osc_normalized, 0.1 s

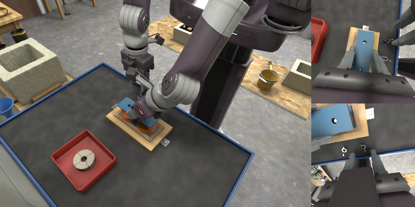R 428 -96 78, -1 0 -100, 0 -100 0, 42. L 517 -23 75, 1 -60 -80, -100 -1 0, 44. Base. Camera 773 251 532, -51 -41 -75, -64 77 2

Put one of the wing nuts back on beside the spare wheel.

[0.000, 0.000, 0.000, 0.000, 0.000, 0.000, 0.11, 0.000, -0.002, -0.015, 0.000, 0.000, 0.000, 0.29, 0.000, 0.000, 0.000]
